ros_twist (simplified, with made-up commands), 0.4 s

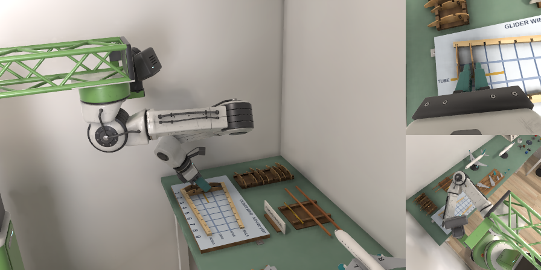R 652 158 43, 59 0 -80, 1 -100 0, 13. Base. Camera 282 -1172 841, 25 89 -39, 96 -29 -5

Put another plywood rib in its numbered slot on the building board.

twist: {linear: {x: 0.005, y: 0.007, z: 0.053}, angular: {x: 0.00, y: 0.00, z: 0.03}}
gripper: {position: 0.013}
cmd_vel: {linear: {x: 0.000, y: 0.000}, angular: {z: 0.000}}
